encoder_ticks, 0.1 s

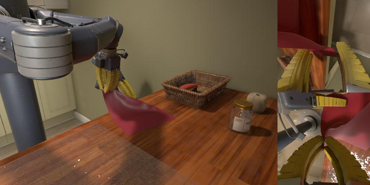R joints 81 53 -84 126 125 -104 69, 440 -218 104, -10 14 -98, 59 -79 -17, 1. L joints 84 8 -113 109 -161 67 -29, 529 -149 1, 43 -42 -80, -57 56 -60, 67. Camera 458 -991 397, 14 92 -38, 99 -15 -1
2964,2646,1093,3479,3473,862,2828,1,3003,2137,766,3290,213,2807,1715,67

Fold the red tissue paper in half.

2964,2646,1093,3479,3473,862,2828,1,3003,2137,766,3291,213,2807,1715,28
